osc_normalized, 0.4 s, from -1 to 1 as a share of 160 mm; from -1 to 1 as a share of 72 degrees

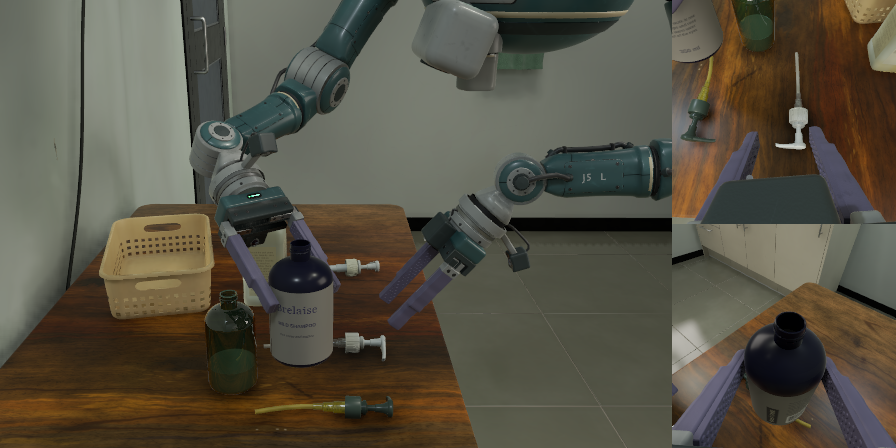R 398 -14 159, 14 84 -53, 99 -16 0, 70. L 236 -12 82, 45 -46 -77, -61 -78 11, 50. Camera 838 476 482, -67 -66 -35, -70 71 0

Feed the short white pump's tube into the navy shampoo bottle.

[-0.037, 0.018, -0.031, 0.000, 0.000, 0.017, -0.50, -0.060, -0.100, -0.054, 0.051, -0.048, -0.059, -0.25]
